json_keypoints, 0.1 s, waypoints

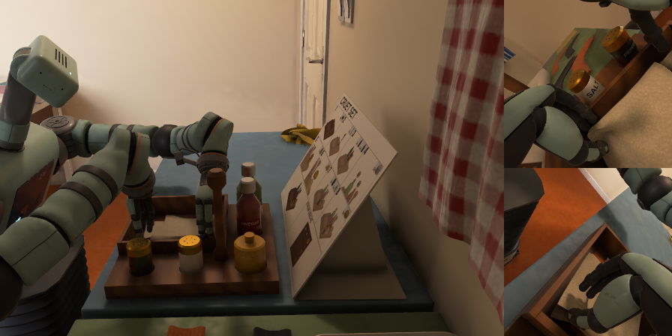R 471 -151 55, 0 -14 -99, 0 99 -14, 24, tips 13 21 104, 18 58 105, 3 58 105. L 598 -151 55, 0 -14 -99, 1 99 -14, 24, tips 13 -21 104, 18 -58 105, 3 -58 105. Base. Camera 694 -903 482, 0 93 -37, 100 -1 -2
{"right": {"points": [470.7, -134.0, 174.0, 470.9, -172.7, 58.3, 470.8, -128.9, 52.1], "thumb": [12.9, 21.1, 104.0], "index": [17.7, 57.6, 105.0], "middle": [3.4, 58.2, 105.0]}, "left": {"points": [598.7, -134.5, 174.0, 598.3, -129.1, 52.1, 598.1, -173.0, 58.2], "thumb": [12.8, -20.7, 104.2], "index": [17.7, -57.7, 105.1], "middle": [3.2, -57.5, 105.3]}, "base": [0.0, 0.0, 0.000]}

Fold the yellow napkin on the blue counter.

{"right": {"points": [470.7, -135.2, 180.2, 470.9, -172.6, 64.1, 470.8, -129.1, 58.3], "thumb": [12.9, 21.2, 104.1], "index": [17.6, 58.3, 105.0], "middle": [3.0, 58.5, 105.3]}, "left": {"points": [598.7, -134.6, 180.0, 598.3, -129.2, 58.1, 598.1, -172.8, 64.1], "thumb": [12.7, -20.8, 104.2], "index": [17.9, -58.2, 105.2], "middle": [3.2, -58.3, 105.4]}, "base": [0.0, 0.9, 0.000]}
